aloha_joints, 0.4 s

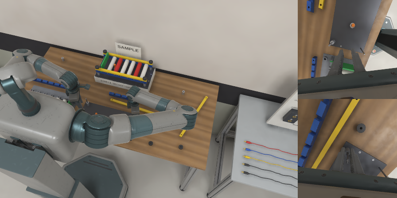R joints 58 53 -95 121 57 -75 -39, 432 -260 830, 0 0 -100, -92 -39 0, 17. L joints 63 25 -90 135 63 -99 41, 357 64 937, 0 0 -100, -92 -39 0, 26. Torso joints 829. Base. Camera -246 -531 2235, 50 14 -86, 28 -96 1
[1.095, 0.439, -1.579, 2.356, 1.107, -1.724, 0.715, 0.20, 1.018, 0.920, -1.651, 2.113, 1.003, -1.313, -0.686, 0.13, 0.829, 0.000, 0.000, 0.000]

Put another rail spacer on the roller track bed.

[1.095, 0.439, -1.579, 2.355, 1.107, -1.724, 0.715, 0.20, 1.017, 0.918, -1.653, 2.117, 0.993, -1.319, -0.679, 0.25, 0.829, 0.000, 0.000, 0.000]
